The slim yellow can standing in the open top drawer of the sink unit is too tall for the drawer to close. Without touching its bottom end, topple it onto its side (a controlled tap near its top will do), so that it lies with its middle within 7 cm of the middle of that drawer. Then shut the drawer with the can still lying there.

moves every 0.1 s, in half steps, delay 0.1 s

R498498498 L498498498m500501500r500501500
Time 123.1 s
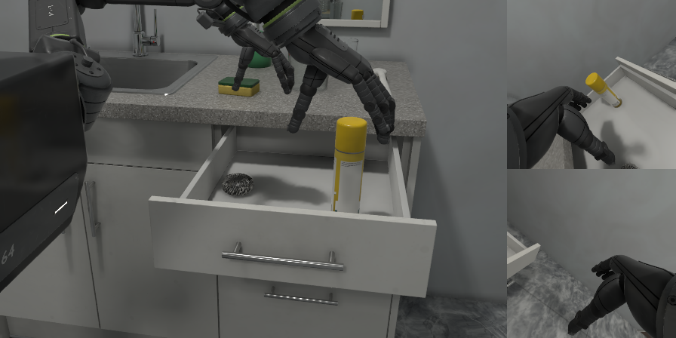C524 R525546387500600500598500482081t513490603i518589604m503590605r489590602l476588586e462489327 L504561490500600500402500518081t513510603i518411604m503410605r489410602l476412586e407519502

L508496494500496500500t500496501i500502501r500503500l500502501
L526492487502492502500t500481504i500509503m500505501
L551488480502484502500t500494501i500503501m500502500
L573488470502478502500t500502500
R498500498 L591490465502472502500i500497499
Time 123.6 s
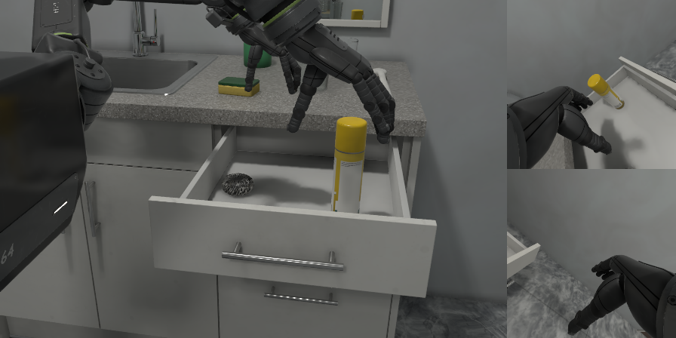C524 R525546387500600500598500482081t513490603i518589604m503590605r489590602l476588586e462489327 L511560487499600500401499511074t513502605i518415606m503414605r489413602l476414587e415516503

L603496459502470500500
L611504457500468500500e626470496
L613514456500468496500
L609522457498470496500
L601528459498472494500
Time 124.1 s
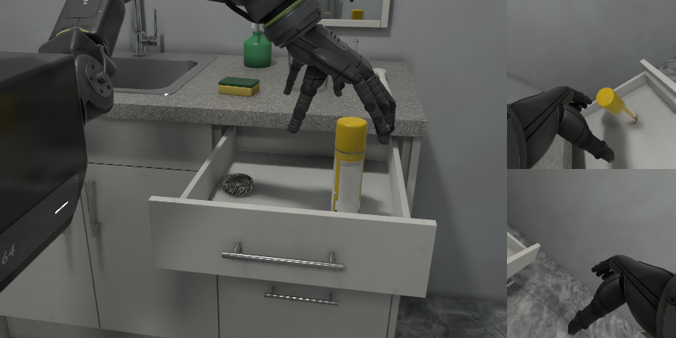C524 R525546387500600500598500482081t513490603i518589604m503590605r489590602l476588586e462489327 L532561480497600501401497490081t513507604i518414605m503413605r489413602l476414587e439510501

L585530467496476494500
L569528472496482492500
L547520479496488494500
hold
hold
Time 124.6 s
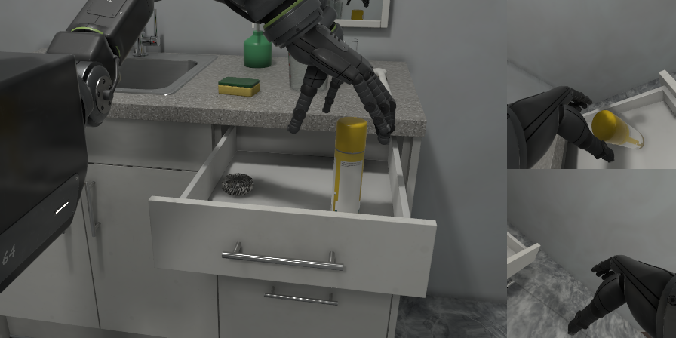C524 R525546387500600500598500482081t513490603i518589604m503590605r489590602l476588586e462489327 L546566474499600498402499478081t513507604i518414605m503413605r489413602l476414587e453508497

hold
hold
hold
hold
hold
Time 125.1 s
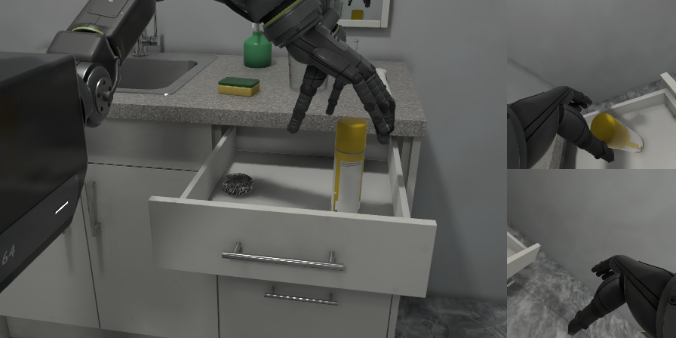C524 R525546387500600500598500482081t513490603i518589604m503590605r489590602l476588586e462489327 L546566474500600498403500478081t513507604i518414605m503413605r489413602l476414587e454508497

L496496498
hold
hold
hold
L496516500
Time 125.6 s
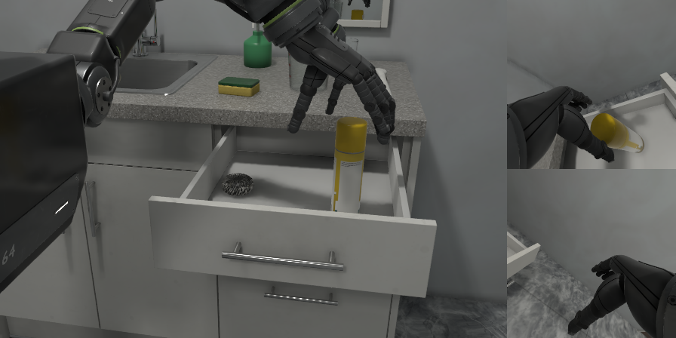C524 R525546387500600500598500482081t513490603i518589604m503590605r489590602l476588586e462489327 L546566474500600498403500478081t513507604i518414605m503413605r489413602l476414587e454508497

L494534502t500496500i500503500m500503500r500503500
L494548502t500490500i500509500m500508500r500508500l500504502
L496550502t500487500i500512500m500512500r500512500l500507503e512510502
L496542500t500488500i500512500m500512500r500512500
L496534500t500495500i500505500m500507500r500505500l501505503
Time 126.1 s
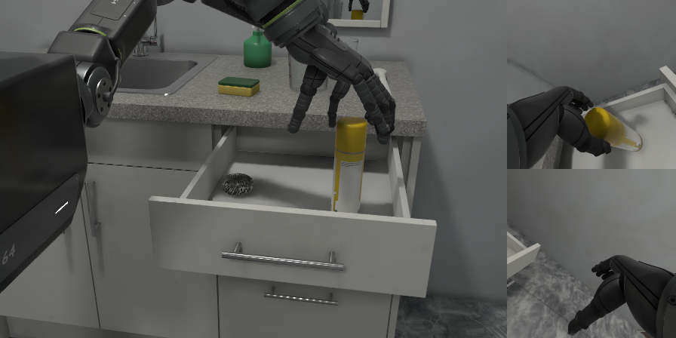C524 R525546387500600500598500482081t513490603i518589604m503590605r489590602l476588586e462489327 L546574475500600498403500478058t513495604i518426605m503424605r490424602l476420589e455510498

L496520498t500496500i500504500m500505500r500505500l501508502
Lt500495500i500501500m500499500r500506500l500509502
Lt500490500i500504500m500501500
Lt500486499i500506500m500502500
Li500507500r500501500
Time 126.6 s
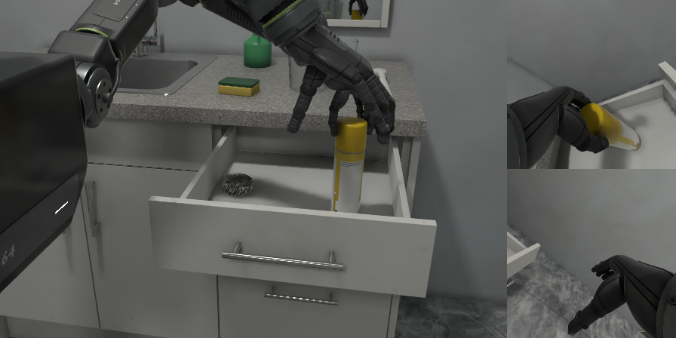C524 R524546387500600500598500482081t513490603i518589604m503590605r489590602l476588586e462489327 L545577475500600498403500478052t513492605i518427605m503427605r490432602l477429592e455510498

Li500508500m500503500l500501500
L496500504502500498500
L490498514
L481498527502498498500
L471498545500496496500
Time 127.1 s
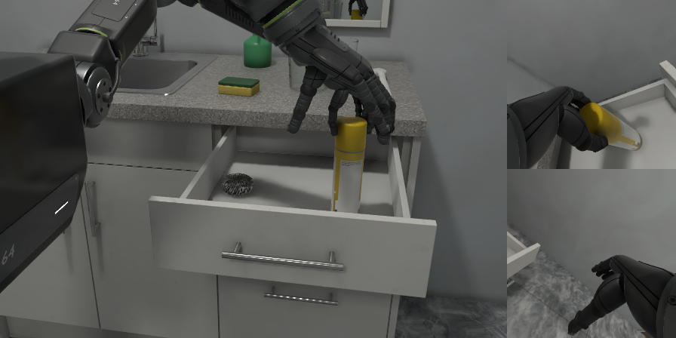C524 R525546387500600500598500482081t513490603i518589604m503590605r489590602l476588586e462489327 L545577476501600499403501478051t513491604i518427605m503427605r490432602l476431592e455511499

L458502563500494496500
L447508580502492496500e433502516
L437518596502490498500e432494510
L431532606502488500500e434490504
L429548608502486502500e444492502
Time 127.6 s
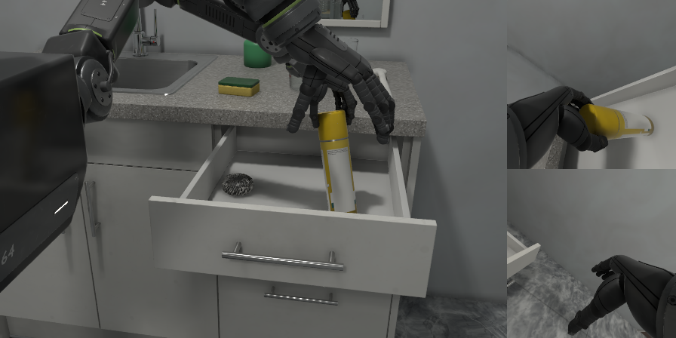C524 R524546387500600500598500482081t513490603i518589604m503590605r489590602l476588586e462489327 L537577490504600499404504473051t513491604i518427605m503427606r490432602l476431592e444512502

L429564606500486504500t501488499i499509500m500504499r500502500
L433580596500488508500
L437596584500490510500
L444606566500492512500
L450612548500494512500
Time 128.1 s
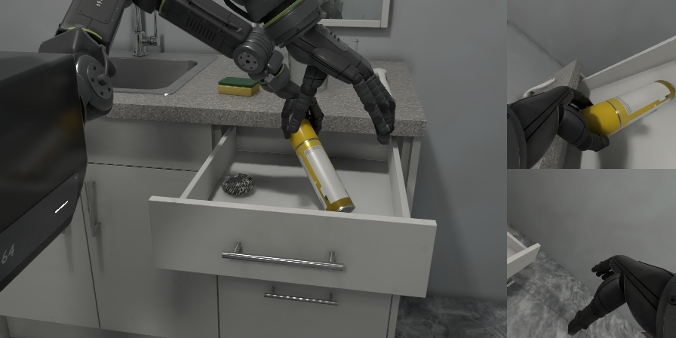C524 R525546387500600500598500482081t513490603i518589604m503590605r489590602l476588586e462489327 L524592510501600499406501465052t515491605i517427605m503428605r489431603l476431592e435512503

L459608533500498510500t497487499m501502500
L467600521500500508500
L476584513
L480568509500502504500
L486550506t496487499r501503499
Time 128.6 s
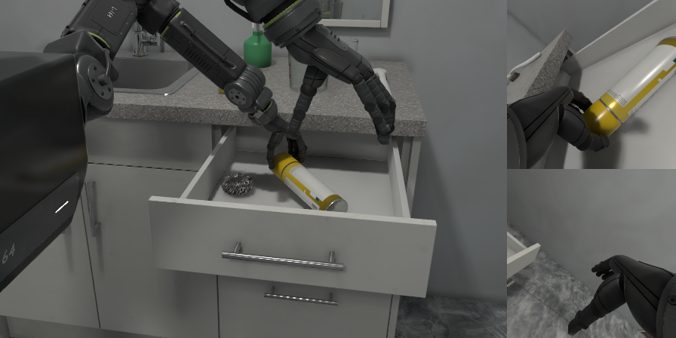C524 R525546387500600500598500482081t513490603i518589604m503590605r489590602l476588586e462489327 L517614516495600497407495464052t514492605i517427605m504428605r489431603l476431592e439521507

L488536502
L492524500
hold
hold
hold
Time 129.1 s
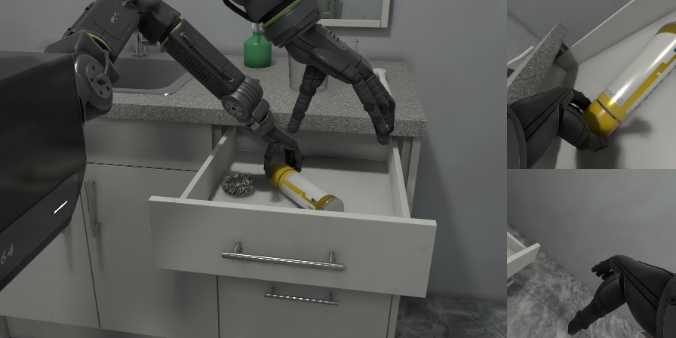C524 R524546387500600500598500482081t513490603i518589604m503590605r489590602l476588586e462489327 L516617517495600498407495464052t513491605i517427605m504427605r490430602l476431592e439524508

hold
L496508500t499494500i500505500m500501500r500501500
L496504500t500499500i500500501m500500501r500500501
L496494500t500501500i500499500m500499500r500499500l500499500
L496476498t500501500i500498500m500498500r500498500l500498500
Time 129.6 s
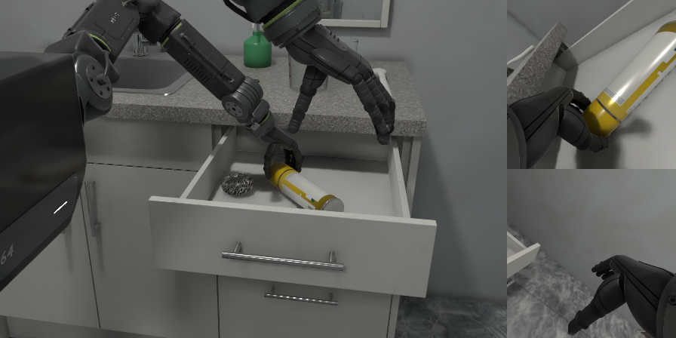C524 R525546387500600500598500482081t513490603i518589604m503590605r489590602l476588586e462489327 L516618517495600498407494464054t514493605i517426606m504427606r490430602l476431592e439524508

L498446492t499501500i500498500m500497500r500497500l500497500
L501418482500502500500t499502500i500497500m500497500r500497500l500496500
L505394466498510500500t499508500i500494500m500493500r500491500l501493499
L512382450496518500500i500496500m500495500l501494498
L516382430494524502500l500494498
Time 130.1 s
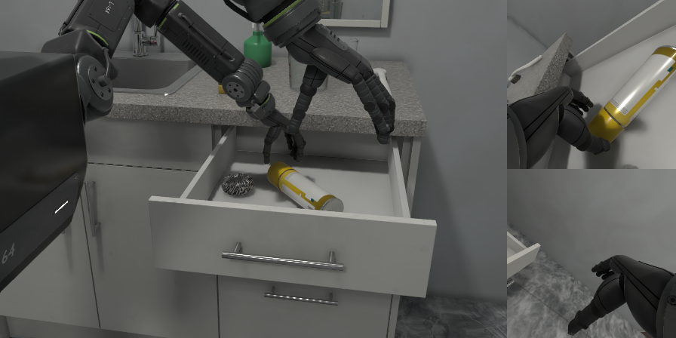C524 R524546387500600500598500482081t513490603i518589604m503590605r489590602l476588586e462489327 L517603513495600497406494468067t513500605i517420606m504420606r490421602l477423591e437513504

L519390413494528502500l500496498
L519404395492528502500t500501500r500499500
L520416381494528502500
L516432370494528502500
L514446362494528502500
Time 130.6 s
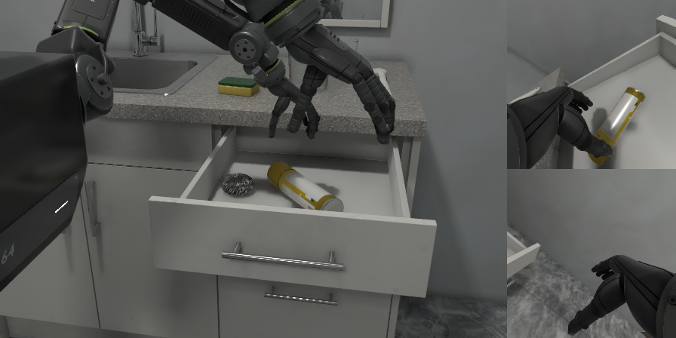C524 R525546387500600500598500482081t513490603i518589604m503590605r489590602l476588586e462489327 L521584493493600495401492486070t513502605i517419606m504419606r490419602l477421590e433507501

L508462358494526502500
L505474354494526502500e536494493
L501486352494524502500e546492491
L497498352494524504500e558492488
L493508352494522504500
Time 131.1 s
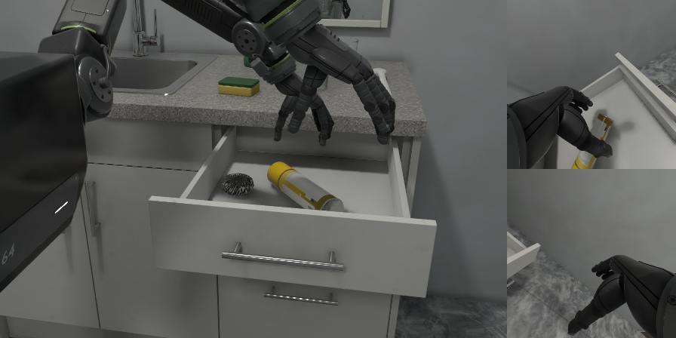C524 R525546387500600500598500482081t513490603i518589604m503590605r489590602l476588586e462489327 L522579468490599494400490501070t513502605i517419606m504419606r490419602l478422590e438506499

L487518354494522504500
L483526355496522504500
L476536357496520504500e591484461
L472546361496520506500e600484449
L468556365494520506500e606490441
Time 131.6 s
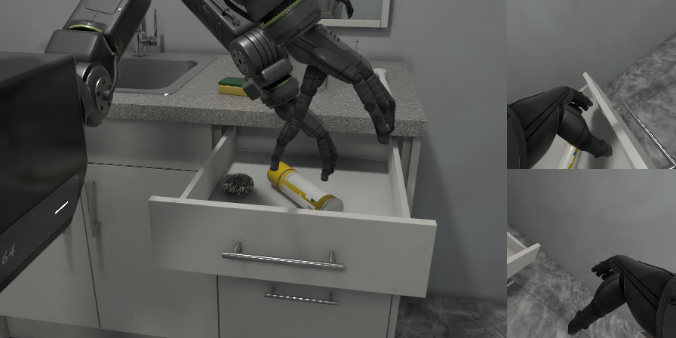C524 R525546387500600499598500482081t513490603i518589604m503590605r489590602l476588586e462489327 L519584440486599495402487516070t513502605i517419606m504419606r490419602l478422590e452503494

L464568371494520506500e614506442
L460580381494518508500e620536452
L459596397496518510500e621566462
L461606415496516510500
L468612441496514510500
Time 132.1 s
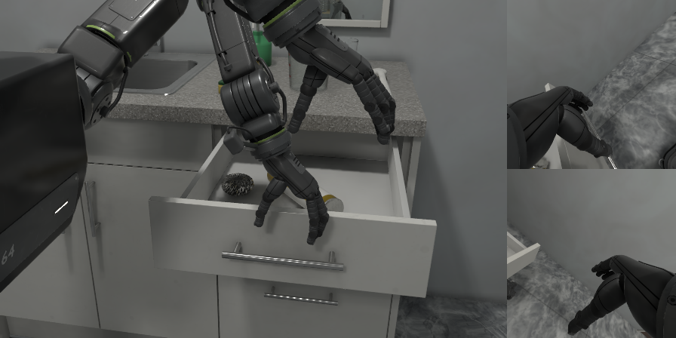C524 R525546387500600500598500482081t513490603i518589604m503590605r489590602l476588586e462489327 L512599417479598496406482529070t513502605i517419606m504419606r490419602l478422590e475505483

L475608465496510510500
L484594486496508508500
L492574500498504506500
L496548504498502504500
L498524504
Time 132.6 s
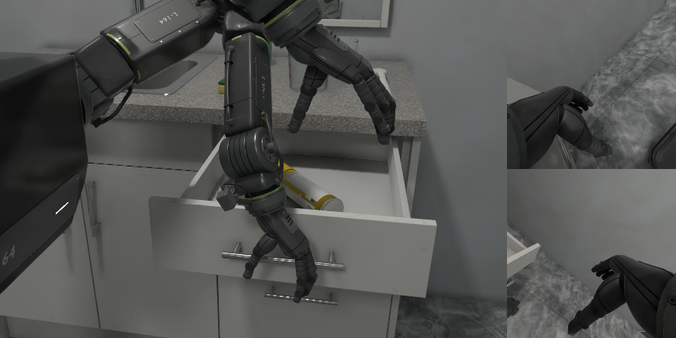C524 R525546387500600500598500482081t513490603i518589604m503590605r489590602l476588586e462489327 L508618412473596496409476535070t513502605i517419606m504419606r490419602l478422590e490520478

hold
hold
hold
L500500508
L501500516
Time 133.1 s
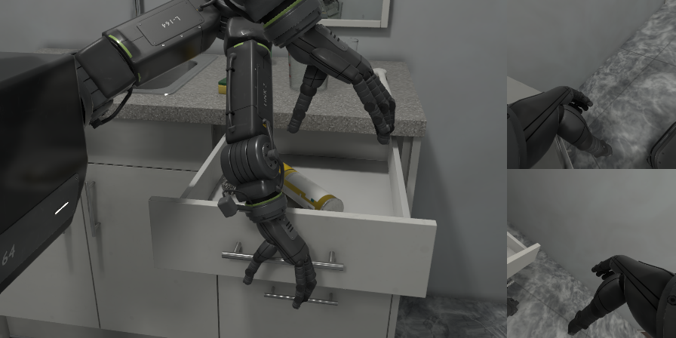C524 R525546387500600500598500482081t513490603i518589604m503590605r489590602l476588586e462489327 L508620412473596495409476535070t513502605i517419606m504419606r490419602l478422590e491522479

L503500520502498498500
L503500520
L503500520
L501500518
L501500518502500500500
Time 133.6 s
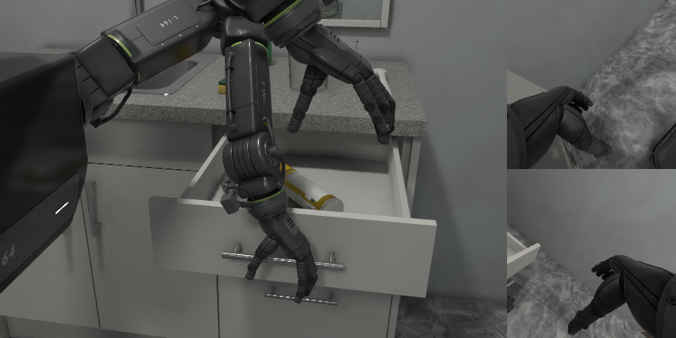C524 R525546387500600500598500482081t513490603i518589604m503590605r489590602l476588586e462489327 L509620416473596496409476534070t513502605i517419606m504419606r490419602l478422590e489522481

L501498518
L503498520504498498500
L503500524l499498499
L505500534l496498499
L507500542502496498500l495496499
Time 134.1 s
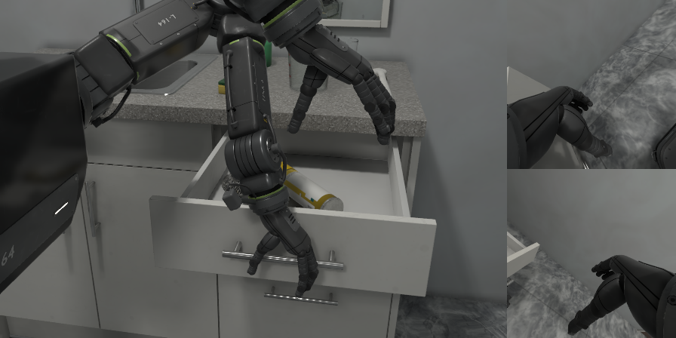C524 R525546387500600500598500482081t513490603i518589604m503590605r489590602l476588586e462489327 L510620421474596497409476534070t513502605i517419606m504419606r490419602l481422590e486522484

L508500550504496498500l494495498
L510500556504496498500l493497499
L512500562506496498500l493496498
L514500568506496498500l493496498
L514500576506494498500l493496498e465482521
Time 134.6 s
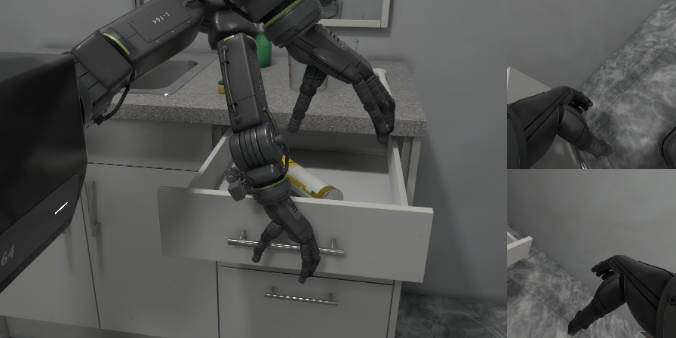C524 R525546387500600500598500482081t513490603i518589604m503590605r489590602l476588586e462489327 L512621431475597499408476532070t513502605i517419606m504419606r490419602l478420590e480520489

L515500585506494496500l493495498e463480519
L517500593508494496500
L519502601508494496500
L521502609510494496500l495497498
L522502615510492496500
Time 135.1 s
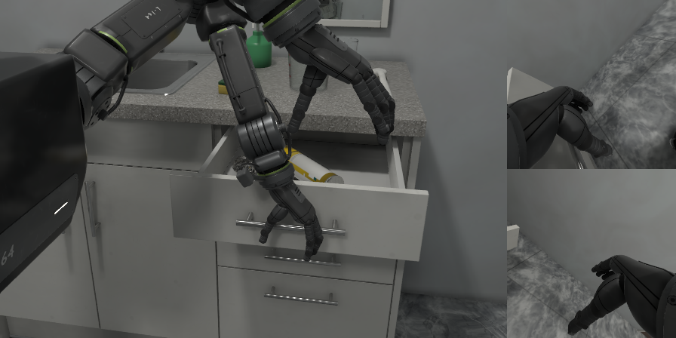C524 R524546387500600500598500482081t513490603i518589604m503590605r489590602l476588586e462489327 L516621449477597502407477528070t513502605i517419606m504419606r490419602l476417588e473516493

L524500623510492496500
L524500629510492496500
L524500631510492496500
L524502631510492498500
L524500625510492498500l495498498
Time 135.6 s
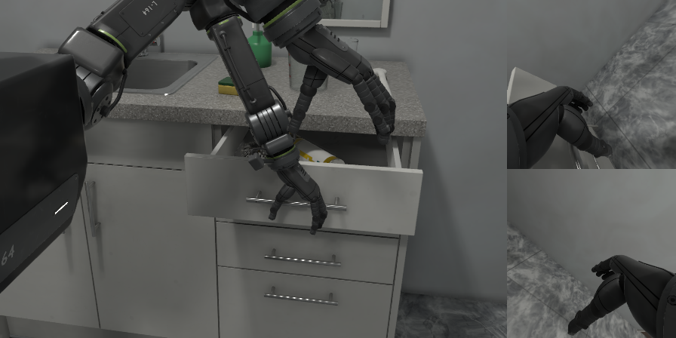C524 R525546387500600500598500482081t513490603i518589604m503590605r489590602l476588586e462489327 L520622471479598507405478523070t513502605i517419606m504419606r490419602l477418589e470512492

L522500621512492498500
L520500613510492496500
L519500607510494496500
L517500599508494496500
L517498593508494498500
